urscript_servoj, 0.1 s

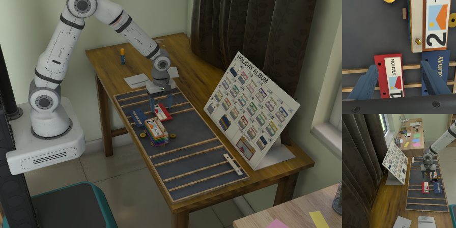R joints 12 22 118 -1 40 -102, 498 -96 92, -1 0 -100, -100 0 1, 64. Torso joints 396. Camera -32 -1389 1112, 32 73 -60, 92 -40 1
servoj([0.2124, 0.3762, 2.0650, -0.0091, 0.7061, -1.7779])
rq_move(107)
set_torso([0.396])

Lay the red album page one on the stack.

servoj([0.1120, 0.4366, 2.0489, -0.0009, 0.6605, -1.6838])
rq_move(98)
